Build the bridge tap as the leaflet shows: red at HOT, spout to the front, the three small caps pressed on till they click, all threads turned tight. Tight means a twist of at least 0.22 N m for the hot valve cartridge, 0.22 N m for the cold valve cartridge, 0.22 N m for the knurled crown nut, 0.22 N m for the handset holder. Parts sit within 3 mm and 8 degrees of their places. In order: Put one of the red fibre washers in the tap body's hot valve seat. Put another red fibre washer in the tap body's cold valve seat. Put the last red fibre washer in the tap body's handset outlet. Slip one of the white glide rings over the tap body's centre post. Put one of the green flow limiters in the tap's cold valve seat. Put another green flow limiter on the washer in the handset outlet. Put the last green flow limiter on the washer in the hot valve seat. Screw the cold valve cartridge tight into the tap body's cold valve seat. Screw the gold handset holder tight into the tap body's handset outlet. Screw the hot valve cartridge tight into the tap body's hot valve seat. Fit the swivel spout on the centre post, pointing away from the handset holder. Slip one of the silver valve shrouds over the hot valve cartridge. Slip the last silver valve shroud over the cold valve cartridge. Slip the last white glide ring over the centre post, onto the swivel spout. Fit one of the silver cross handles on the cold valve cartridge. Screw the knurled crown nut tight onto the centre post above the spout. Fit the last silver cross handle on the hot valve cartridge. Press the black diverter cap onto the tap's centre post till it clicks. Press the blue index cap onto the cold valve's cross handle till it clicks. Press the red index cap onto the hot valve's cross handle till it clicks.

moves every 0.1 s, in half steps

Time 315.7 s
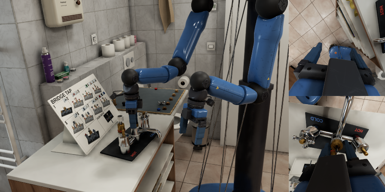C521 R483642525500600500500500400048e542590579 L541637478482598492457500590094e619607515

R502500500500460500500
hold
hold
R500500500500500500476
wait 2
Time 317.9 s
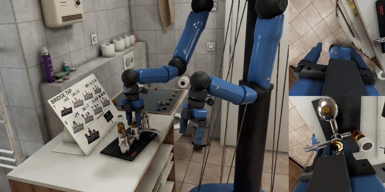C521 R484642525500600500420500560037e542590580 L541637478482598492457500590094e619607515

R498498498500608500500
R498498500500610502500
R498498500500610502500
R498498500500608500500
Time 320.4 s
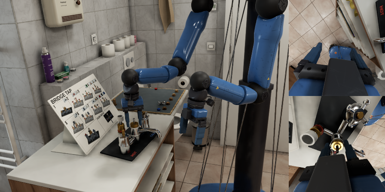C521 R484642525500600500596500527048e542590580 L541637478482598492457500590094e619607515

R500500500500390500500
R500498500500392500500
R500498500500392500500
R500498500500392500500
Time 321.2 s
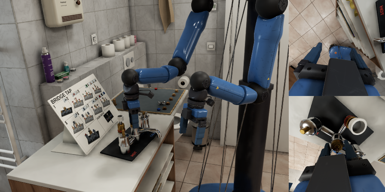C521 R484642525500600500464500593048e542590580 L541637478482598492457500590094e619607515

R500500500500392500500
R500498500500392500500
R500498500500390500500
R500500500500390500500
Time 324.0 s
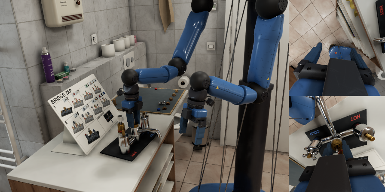C521 R484642525500600500431500427035e542590580 L540637478482598492457500590094e619607515

R500498500500610500500
R500498498500610500500
R500498498500610500500
R500498498500608500500
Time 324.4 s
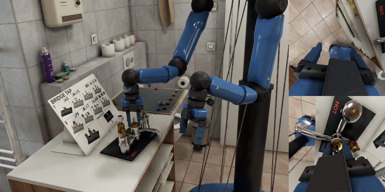C521 R484642525500600500400500502035e542590580 L541637478482598491457500590094e619607515

R500498498500608500500
R500498498500608500500
R498498498500610500500
R498498498500610500500
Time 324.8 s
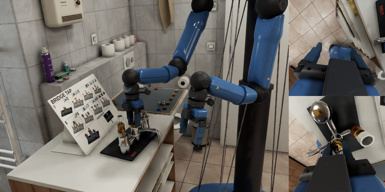C521 R484642525500600500434500575035e542590580 L541637478482598492457500590094e619607515

R498498498500608500500
R498498498500608500500
R498498498500610500500
R498496500500610500500
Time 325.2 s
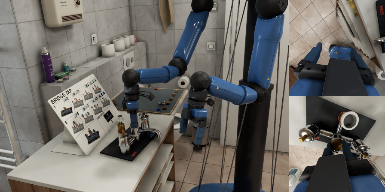C521 R484642525500600500511500599035e542590580 L541637478482598492457500590094e619607515

R498496500500608500500
R498496500500608500500
R498496500500610500500
R498496500500610500500
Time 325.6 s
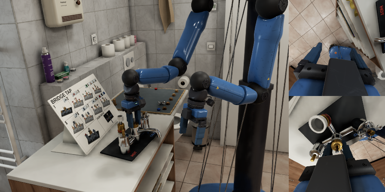C521 R484642525500600500580500559035e542590579 L541637478482598492457500590094e619607515

R498496500500610500500
R498496500500610500500
R498496502500606500500
R498496500500568500500
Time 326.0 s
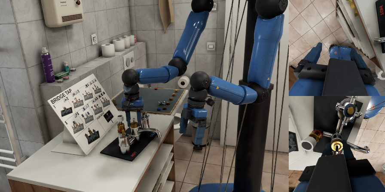C521 R484642525500600500599500489038e542590580 L541637478482598492457500590094e619607515

R500498500500526500500
hold
hold
R500498500500512500500
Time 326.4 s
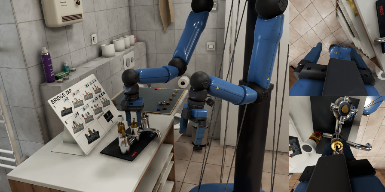C521 R484642525500600500598500483037e542590580 L541637478482598492457500590094e619607515

R500498500500524500500
R500498500500518500500
hold
hold
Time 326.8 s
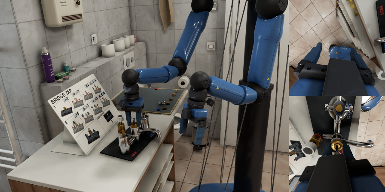C521 R484642525500600500596500473036e542590580 L541637478482598492457500590094e619607515

R500498500500512500500
R500498500500522500500
R500498500500516500500
hold
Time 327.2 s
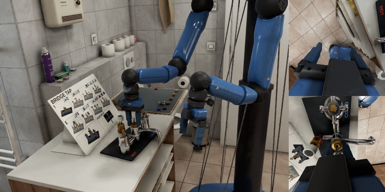C521 R484642525500600500592500462035e542590579 L541637478482598492457500590094e619607515

hold
R500500502500512500500
R500500502500522500500
R500500500500516500500
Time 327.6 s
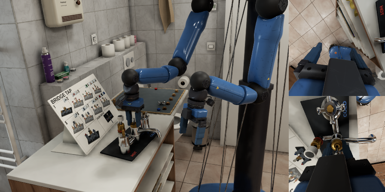C521 R484642525500600500589500455035e542590580 L541637478482598492457500590094e619607515

hold
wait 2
R500500500500504500514
hold
hold
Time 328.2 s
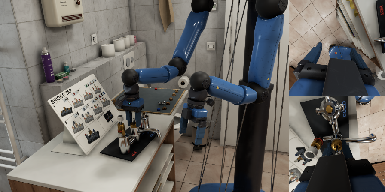C521 R484642525500600500589500454035e542590580 L541637478482598492457500590094e619607515

hold
hold
R500498500
hold
hold
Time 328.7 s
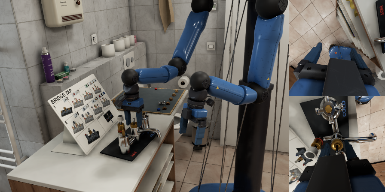C521 R484642525500600500588500453049e542590580 L541637478482598492457500590094e619607515

hold
R500486500
R500468502
R500452504498500502500
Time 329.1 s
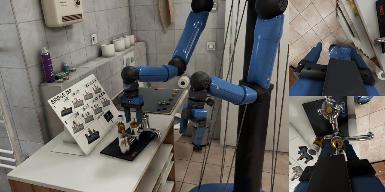C521 R484637525500600500588500453049e542590579 L540637478482598492457500590094e619607515

R499444514496498504500
R498456544495492508500
R494474575493486513523
R494492595495482512500
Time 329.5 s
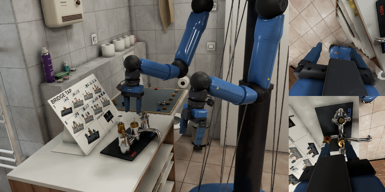C521 R483629537492600495591505459049e545594586 L541637478482598492457500590094e619607515

R495502605499480510500
R493508607501480512500
R493510605503480512500
R495512605507480507500
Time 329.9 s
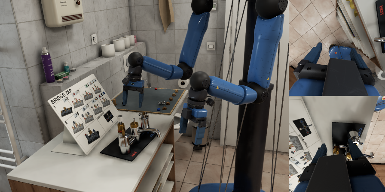C521 R481631560485599493596513474072e553602600 L541637478482598492457500590094e619607515

R497510607510482505500
R497510607512482503500
R497510607512480503500
R499510608512480503500
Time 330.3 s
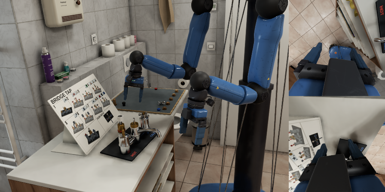C521 R481633584483599499598517490072e560605608 L541637478482598492457500590094e619607515

R501510608512482503500
R505510606514482499500
R509510606514480497500
R513510605514480495500
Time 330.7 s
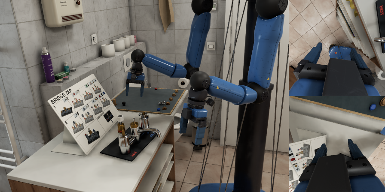C521 R482635607483598505598516506072e565606614 L541637478482598492457500590094e619607515

R517510605513480493500
R521508605511480493500
R527510604509480493500
R533510602509480493500
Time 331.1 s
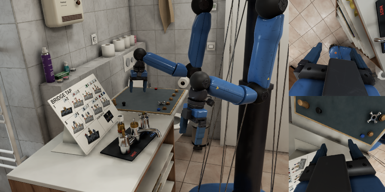C521 R488637630487599510597510522072e569607617 L541637478482598492457500590094e619607515

R537510599507480491500
R543510597505480490500
R548510594503480488500
R554510590503478490500
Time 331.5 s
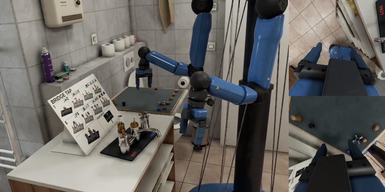C521 R498640651493599511593502538072e572607619 L541637478482598492457500590094e619607515

R560510585503478494500
R565508583504480498500
R569508578504480500500
R575508574504482502500
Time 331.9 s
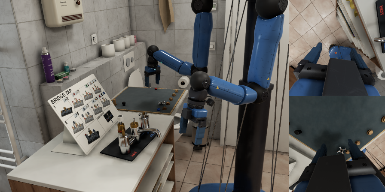C521 R512642669492599512585500552072e578608619 L541637478482598492457500590094e619607515

R578508569504482502500
R582508563504482500500
R585510557502484500500
R581516553502484502500
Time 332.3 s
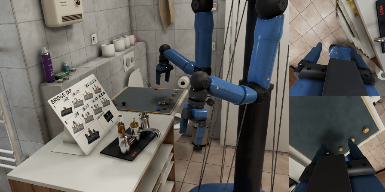C521 R530644683489599512578501563072e583608615 L541637478482598492457500590094e619607515

R572522548502486500500
R549526534502492500500
R522526518502496500500
R507516509
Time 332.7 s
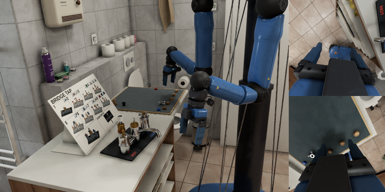C521 R539649689488599512574501568072e584608613 L541637478482598492457500590094e619607515

hold
hold
hold
R500500500 B502502500
B508507500
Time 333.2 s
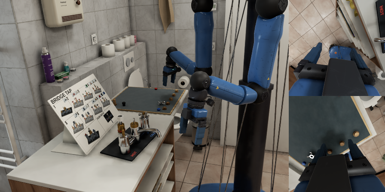C521 R539649689488598513574500568072e583608612 L541636478482598491457500590094e619607515

B516515500
B523522500
B529528500
B534531500
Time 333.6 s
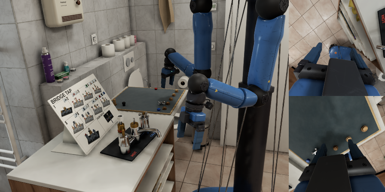C521 R535650677488599512574500568072e579608600 L536636466482598491457500590094e614607503

B536533500
B535533500
B532530499
B527526499
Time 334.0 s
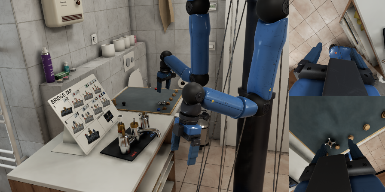C521 R527649657488598513574500567072e571608581 L528637445482598492457500590094e606607483

B521520500
B514514500
B507506500
hold
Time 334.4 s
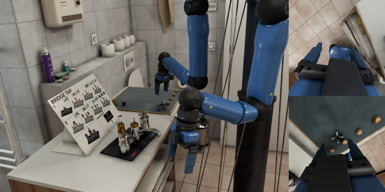C521 R524649648488598513574500567072e568608572 L524637437482598492457499590094e603607474

hold
hold
hold
hold
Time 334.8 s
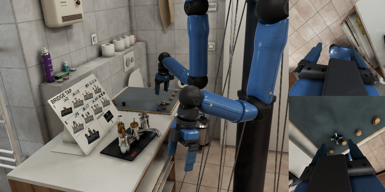C521 R524650649488599512574500567072e568608572 L525636438482598491457500590094e603607475

hold
hold
hold
hold
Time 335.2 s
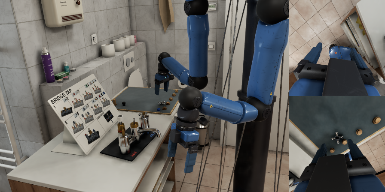C521 R524649648488598513574500567072e568608572 L525637437482598492457500590094e603607474

hold
hold
hold
hold
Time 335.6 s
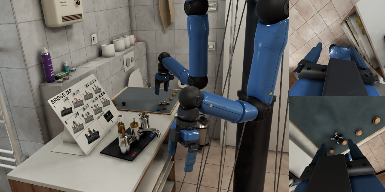C521 R524649649488599513574500567072e568608572 L525637438482598492457500590094e603607475

hold
R500514502500502500500
R498534504500504500500
R494560505500506500500
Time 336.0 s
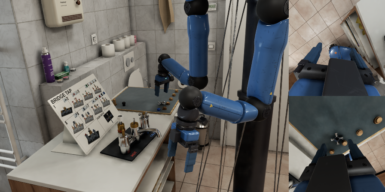C521 R524653649489599513575500566072e568608572 L525637438482598492457500590094e603607475

R492576505500508500500
R494568505500506500500
R496548504
R496532504502502502500
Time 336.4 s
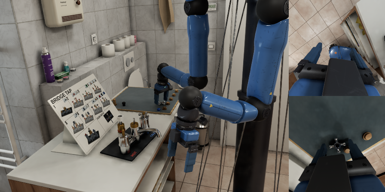C521 R522667650489599513577500563072e568608573 L525637438482598492457500590094e603607475

R498520502
R500510500500500500500
hold
hold
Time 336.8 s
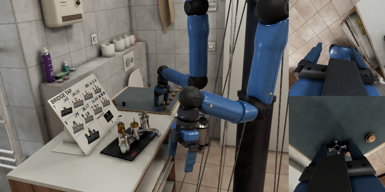C521 R522670650489598514578500563072e568608573 L525637438482598492457500590094e603607475

R500500500500500500475
hold
hold
hold
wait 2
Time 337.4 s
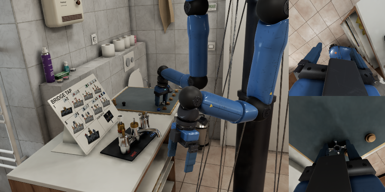C521 R522670650489598514578500563057e568608573 L525637438482598492457500590094e603607475

hold
hold
R500484500
R496466498
R475452484500492500500
